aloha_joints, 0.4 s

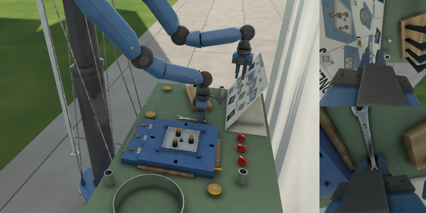R joints -39 29 42 0 -71 -148, 467 94 13, 0 0 -100, -12 99 0, 32. L joints 10 29 73 0 -102 -100, 601 305 184, 0 0 -100, -100 1 0, 21. Torso joints 831. Base. Camera 735 -1004 768, -35 78 -52, 91 40 -1
[0.171, 0.512, 1.270, 0.003, -1.782, -1.748, 0.22, -0.675, 0.503, 0.733, 0.000, -1.238, -2.588, 0.34, 0.831, 0.000, 0.000, 0.000]

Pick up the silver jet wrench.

[0.171, 0.513, 1.268, 0.003, -1.782, -1.749, 0.22, -0.675, 0.507, 0.723, 0.000, -1.232, -2.588, 0.00, 0.831, 0.000, 0.000, 0.000]
